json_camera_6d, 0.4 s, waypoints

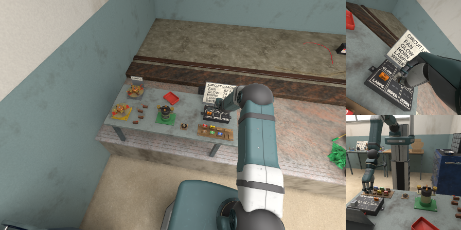R 300 -40 1077, 0 51 86, 19 -85 50, 3, tips 16 38 124, 21 56 125, 4 56 125. Base. Camera 974, 0 -57 -82
{"arm": {"position": [0.300, -0.040, 1.077], "rotation": [-0.981, -0.166, 0.097, 0.192, -0.846, 0.498], "gripper": 0.003, "thumb": [0.016, 0.038, 0.124], "index": [0.021, 0.056, 0.125], "middle": [0.004, 0.056, 0.125]}, "base": [0.000, 0.000, 0.000]}

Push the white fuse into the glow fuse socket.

{"arm": {"position": [0.280, -0.081, 1.130], "rotation": [-0.984, -0.162, 0.073, 0.177, -0.849, 0.497], "gripper": 0.000, "thumb": [0.015, 0.045, 0.121], "index": [0.021, 0.050, 0.123], "middle": [0.004, 0.053, 0.124]}, "base": [0.000, 0.000, 0.000]}
